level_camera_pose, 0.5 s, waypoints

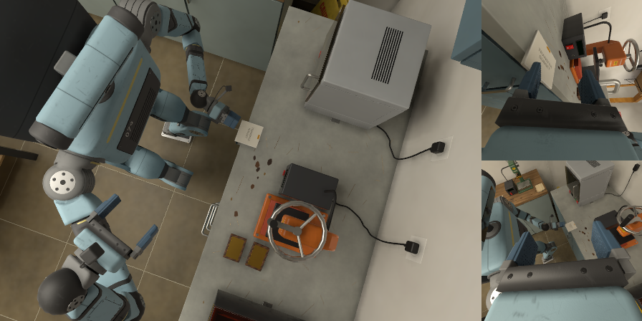R -221 603 -42, 56 36 74, 80 -2 -60, 94. L -14 1145 310, 85 15 -51, -13 -86 -49, 66. Camera 1207, 1 99 13, 100 -1 0
R445651240556536574580498440094 L496786327585515449487414451066

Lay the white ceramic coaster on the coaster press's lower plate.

L493793329583513446503402481055
